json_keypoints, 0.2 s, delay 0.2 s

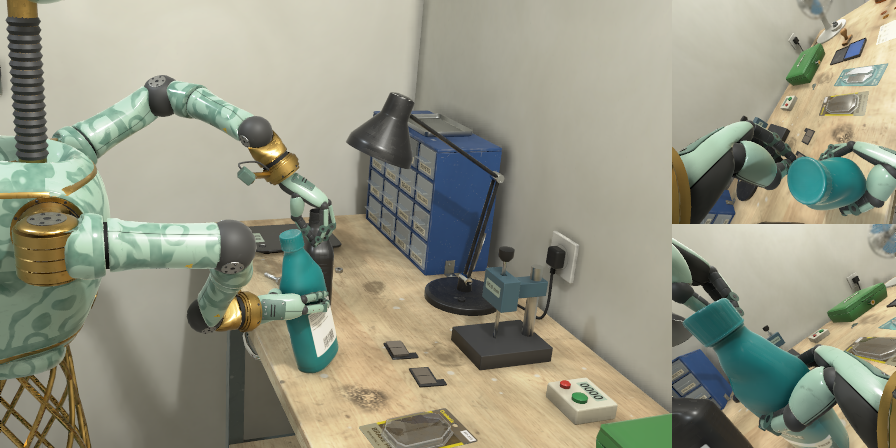R 478 33 139, 60 78 -18, 79 -61 2, 57, tips 10 6 104, 18 76 108, 5 76 106. L 487 38 238, 2 0 -100, -91 42 -2, 0, tips 11 -43 99, 20 -49 104, 2 -53 105. Camera 106 -1180 726, 31 89 -34, 95 -31 6
{"right": {"points": [405.7, -60.9, 160.5, 447.5, 55.9, 138.5, 508.3, 9.3, 139.9], "thumb": [9.5, 6.5, 104.3], "index": [17.8, 75.8, 107.8], "middle": [4.7, 75.7, 106.2]}, "left": {"points": [484.6, 38.5, 358.5, 477.7, 42.5, 238.3, 495.9, 34.1, 238.6], "thumb": [11.4, -43.2, 98.7], "index": [19.7, -48.8, 104.5], "middle": [2.3, -52.7, 105.1]}}

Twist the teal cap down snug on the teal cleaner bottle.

{"right": {"points": [409.6, -62.3, 160.1, 457.8, 49.7, 138.5, 506.1, 12.3, 138.6], "thumb": [21.5, 34.5, 100.3], "index": [17.1, 72.1, 108.5], "middle": [1.7, 62.7, 104.2]}, "left": {"points": [485.5, 38.5, 355.3, 444.6, 57.9, 234.7, 529.9, 19.0, 236.0], "thumb": [15.5, 14.3, 100.2], "index": [18.1, -73.1, 104.6], "middle": [3.3, -72.7, 105.1]}}
